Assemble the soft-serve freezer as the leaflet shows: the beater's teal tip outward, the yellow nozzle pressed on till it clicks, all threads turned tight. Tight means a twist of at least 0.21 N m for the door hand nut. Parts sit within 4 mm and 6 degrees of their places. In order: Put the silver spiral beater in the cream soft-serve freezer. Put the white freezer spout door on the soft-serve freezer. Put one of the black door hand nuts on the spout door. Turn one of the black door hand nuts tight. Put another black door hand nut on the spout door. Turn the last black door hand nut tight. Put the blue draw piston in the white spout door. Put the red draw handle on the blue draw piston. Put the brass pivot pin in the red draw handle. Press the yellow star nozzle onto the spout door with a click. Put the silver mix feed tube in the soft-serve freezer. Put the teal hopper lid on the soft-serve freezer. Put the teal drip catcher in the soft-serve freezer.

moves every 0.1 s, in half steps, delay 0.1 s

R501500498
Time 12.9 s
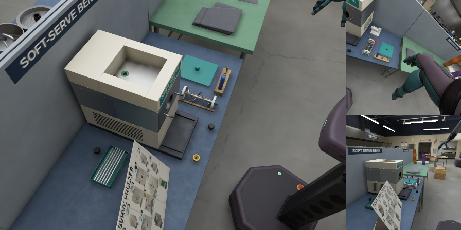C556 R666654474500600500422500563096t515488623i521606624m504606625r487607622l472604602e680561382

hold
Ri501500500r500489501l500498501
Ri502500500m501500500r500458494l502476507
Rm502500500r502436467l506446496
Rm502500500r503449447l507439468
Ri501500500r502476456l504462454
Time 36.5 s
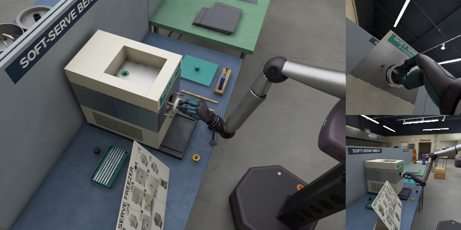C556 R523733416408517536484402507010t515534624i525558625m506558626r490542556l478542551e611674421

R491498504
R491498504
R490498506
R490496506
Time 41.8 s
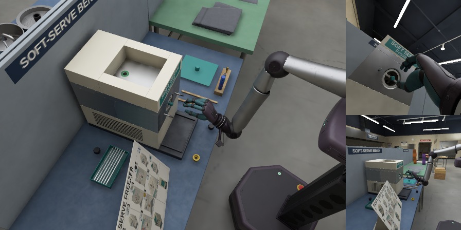C556 R530730414408517536484402506035t515522624i524572625m506572625r490540566l478539559e611670423

Rt500499500i500502501
Rt500492501i500510502m500505501r500499505l501500501
Rt500480502i499522502m499517502r499502526l501498514
Rt500473500i497525500m498523502r496528551l499510538
Rt500474498i497522497m498526500r497559549l494542547
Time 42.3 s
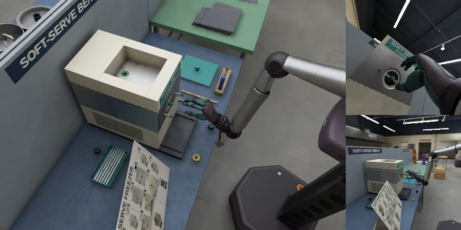C556 R530730414408517536484402506062t515508626i524588628m506582627r490538583l480536568e611670423

Ri498513497m498519498r499559528l492562529
Rr500541505l494551506
Rr501516498l499525495
Rr500508498l500509496
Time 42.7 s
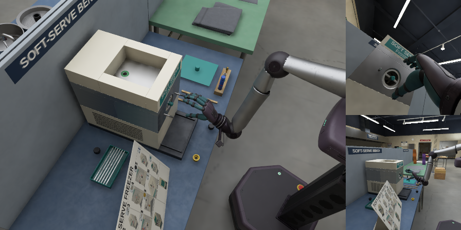C556 R530730414408517536484402506096t515489623i521604625m504605626r487602623l472596606e611670423

R513500509490496497500t500509502i500488501m500489500r500490499l500495502
R532502525471488492500t500510502l500496502
R549506541455482486500t500509501i500490500m500489500r500489500l500496502
R559506548446480484500i500498499
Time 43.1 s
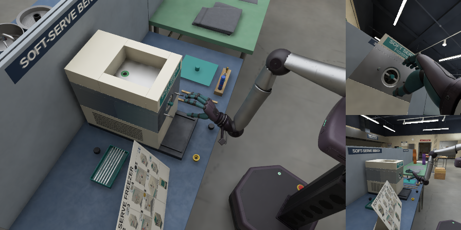C556 R532731416408523530481403514083t515496625i521593626m504596626r488595621l472594607e612669425

R561506549446482479500t500503500m500497500
R561502549448486474500t500501500i500499500m500499500
R561496549454492468500t500509501i500495501m500497500
R559490548459498461500t500503500i500498500m500499499
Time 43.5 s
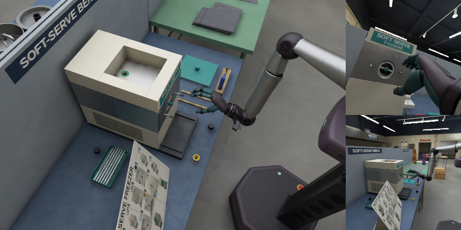C556 R542733423410541511466415540077t515500625i521591625m504592626r488592622l472594607e621659437

R557484547467504454500t500510500i500495500m500497499
R555482546473508448500t500497499i500503499m500501500
R555478546478510442500
R555476546479512440500i500504500e543356495
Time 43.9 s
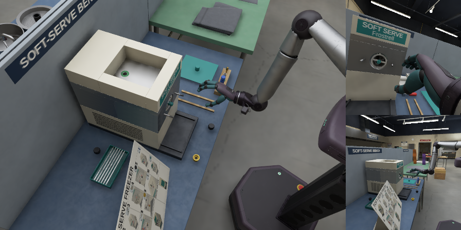C556 R551732431424565503447436556069t515506625i521589625m504591625r488592622l472594607e629641443

R546478537483510449500
R532486521489506468500
hold
R505498503498502495500
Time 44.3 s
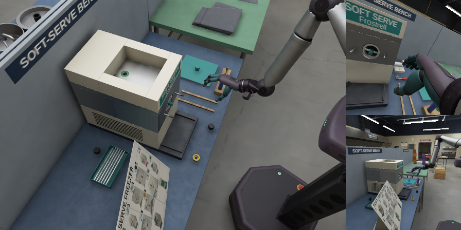C556 R559730437443582500436456563075t515502624i521592625m504592625r488592622l472594607e635621442

R502498501
hold
hold
hold
B504498501
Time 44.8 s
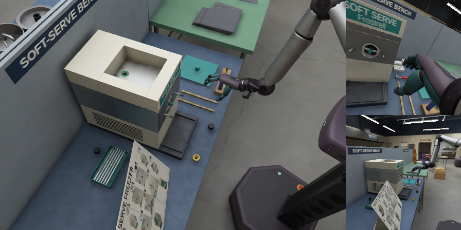C556 R559729437445583500436457564075t515502624i521592625m504592625r488592622l472594607e635619442

B512494504
B520489507
B528485509
R501500503 B535481511
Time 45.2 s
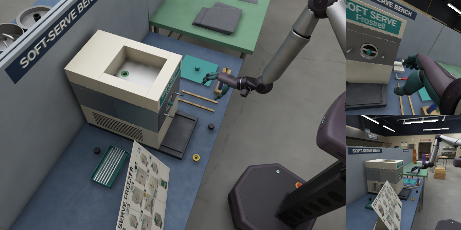C556 R556729440444583500435457563075t515502624i521592625m504592625r488592622l472594607e632619446

B542478513
B548476515
B553473516
B556471517
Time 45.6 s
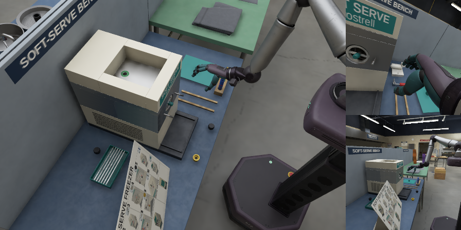C556 R545729453445583497433457561075t515502624i521592625m504592625r488592622l472594607e621619462

B559470519
B560469519
B561468519
B560469519
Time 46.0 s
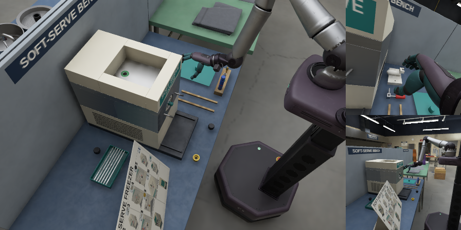C556 R528730471445583494430457557075t515502624i521592625m504592625r488592622l472594607e604619484

B559470519
B556471518
B552473516
B546476515
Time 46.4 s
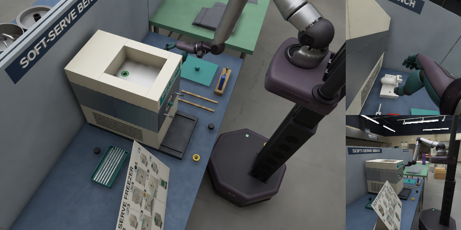C556 R510730489445583491427457553075t515502624i521592625m504592625r488592622l472594607e585619506

B540479513
B534482511
B527486508
B519490506
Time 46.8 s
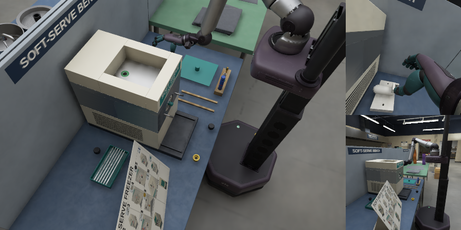C556 R497729500446583489425457550075t515502624i521592625m504592625r488592622l472594607e571619520

B511495503
hold
hold
hold
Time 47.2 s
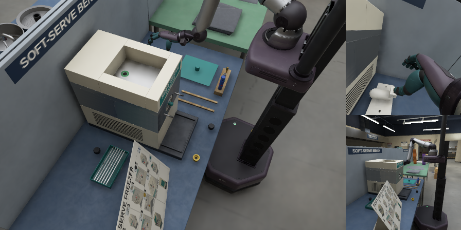C556 R493729504446583488424457549075t515502624i521592625m504592625r488592622l472594607e567619525

hold
hold
hold
hold
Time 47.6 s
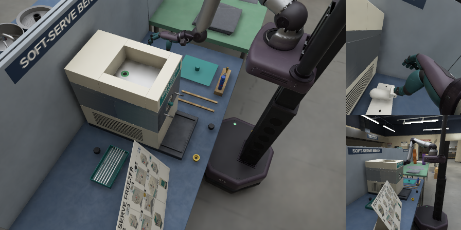C556 R493729503446583488424457549075t515502624i521592625m504592625r488592622l472594607e567619524

R480540495498494486500
R458582490497488471500
R441614484497484458500
R437622484499482453500
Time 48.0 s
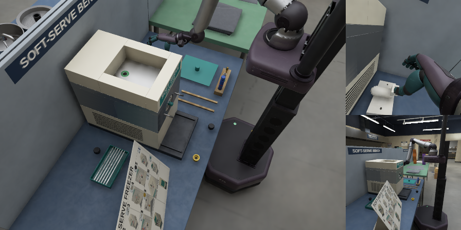C556 R490735502452586486420463547075t515502624i521592625m504592625r488592622l472594607e564622523

R439618483505484451500
R445608481511488452500
R451594482515490456500
R457578483515492463500
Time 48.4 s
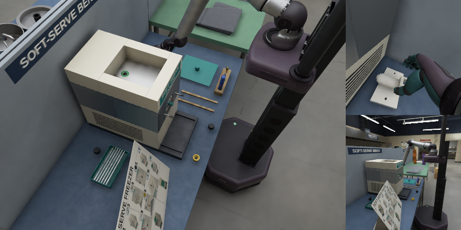C556 R481756500479596484409486539075t515502624i521592625m504592625r488592622l472594607e552630512

R471548487510494476500
R486522493
hold
hold
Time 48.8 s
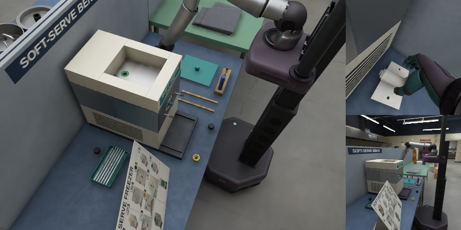C556 R475767497496599490406500535075t515502624i521592625m504592625r488592622l472594607e542636496

hold
R502500501
R502512501
R504534502
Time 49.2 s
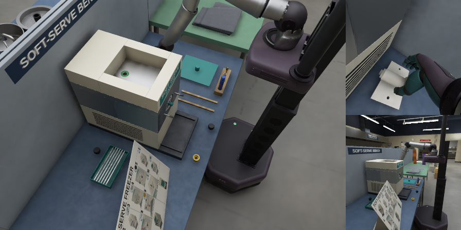C556 R475767498496599490406500535075t515502624i521592625m504592625r488592622l472594607e542636496

R504552502
R504562502
R502558501
R502552501502500501500
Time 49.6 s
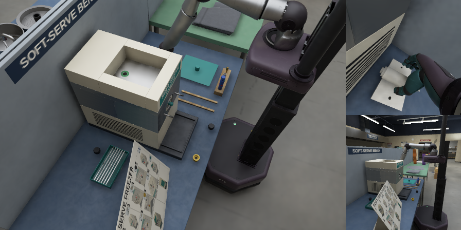C556 R475774498496599490406500535075t515502624i521592625m504592625r488592622l472594607e542643496

R502546501
R504542500
R504534500t500506500i500495500m500495500r500495500l500496502
R502522501
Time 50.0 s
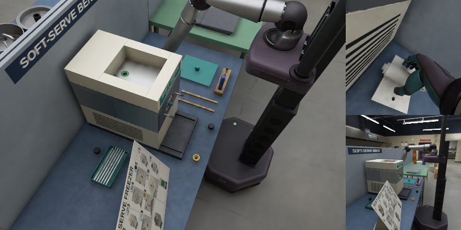C556 R475783498496599491406500535075t515502624i521592625m504592625r488592622l472594607e541652495

Rt500506500m500495500r500495500l500501500
Rt500505500i500495500m500495500r500495500l500502499
Rt500505500i500495500m500495500r500495500
Rt500505500i500495500m500495500r500495500
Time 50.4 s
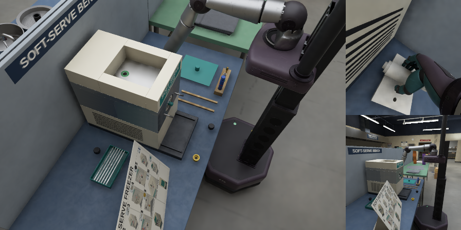C556 R475785498496600491406499534063t515508624i521586625m504586625r488586622l472593608e541654495

Rt500504500i500495500m500495500r500495500
Rt500504500i500495500m500495500r500495500
Rt500504500i500495500m500495500r500495500
Rt500504500i500495500m500495500r500495500
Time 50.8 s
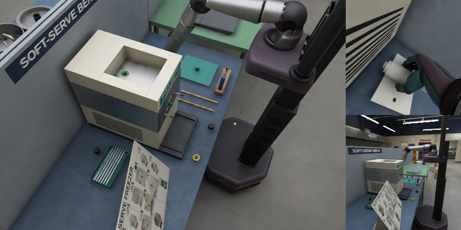C556 R475786498496600491406500534051t515514624i521579625m504579625r488580622l473590609e541655495

Rt500503500i500495500m500495500r500495500
Rt500503500i500495500m500495500r500495500
Rt500503500i500495500m500495500r500495500
Rt500499500i500495500m500495500r500495500
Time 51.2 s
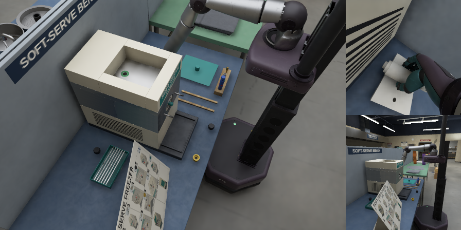C556 R475786498496600491406500534041t515517624i521573625m504573625r488574622l473590609e541655495

Ri500499500m500495500r500495500
Rt500508499i500496499m500498499r500495500l499500500
Rt502524495i500490497m500496498r500498499l499499500
Rt503537489i500482495m500493497r500496499
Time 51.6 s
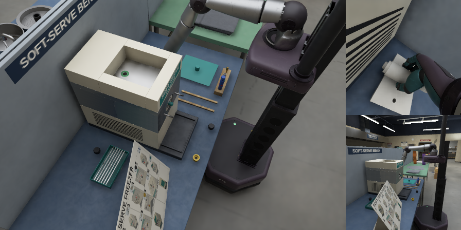C556 R475786498496600491406500535038t515516624i521570625m504569626r488569622l473590609e541655495

R502494501t504538487i499481494m500491497r500495498
R502468501t503538487i499480494m501490497
R504440502i499479494m501489497l500503499
R512420504505496503500
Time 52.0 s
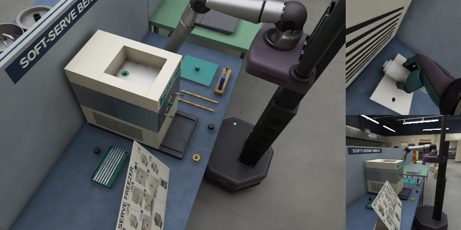C556 R476785498497600491406500534034t516520624i520570625m504569625r487569621l473586610e541654495

R526414506512492506500
R547424508524484510500
R565434513533476514500
R580446514539470515500
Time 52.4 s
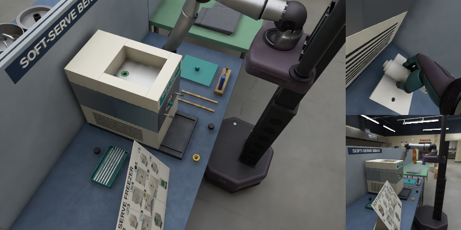C556 R479773499494600497405495531034t516520624i520570625m504569625r487569621l473587610e542641495

R588450516543468517500
R591452515545468518500
R591454515545468518500
R591456515545468518500t500537487i500479493l499501500e498496490
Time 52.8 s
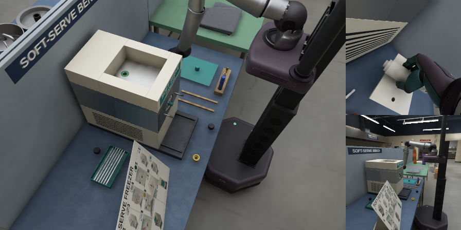C556 R492765502482597518403480511034t517520624i520570625m504569625r487569621l473587610e542633493

R592456517545468518500e497510492
R594456518544468520500
R594456518544466520500
R592458517545466518500
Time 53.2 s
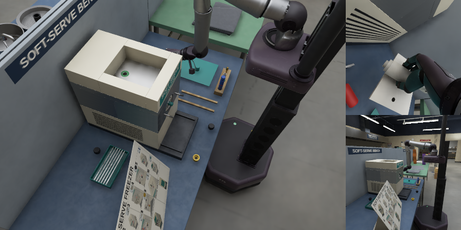C556 R506757506467587537406470486034t516520624i521569625m504569625r487569621l472588610e541633491

R588460517545470518500
R562470511531478514500
R535482506
hold
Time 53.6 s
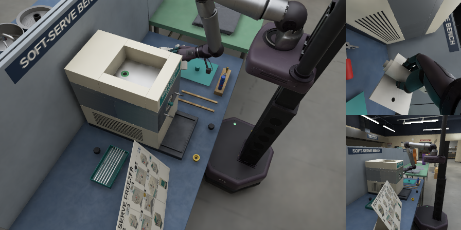C556 R520751509451572549413467462034t516520624i521569625m504569625r487569621l472588610e540638490

hold
hold
hold
B494502500
B485505501
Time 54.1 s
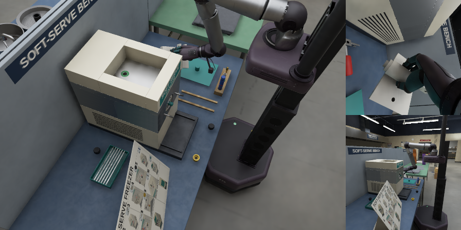C556 R521750509450571550415467460034t516520624i521569625m504569625r487569621l472588610e540639490

B475509501
Rt499537487m500490496 B465513502
R504496497502500501500 B456516503
B449518503
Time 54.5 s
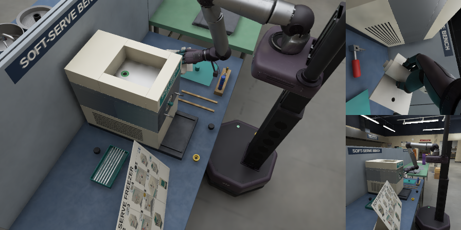C556 R528750501449571549415467460034t516520624i521569625m504569625r487569621l472588610e547639482

B444520503
B440522503
B438523503
B438522503
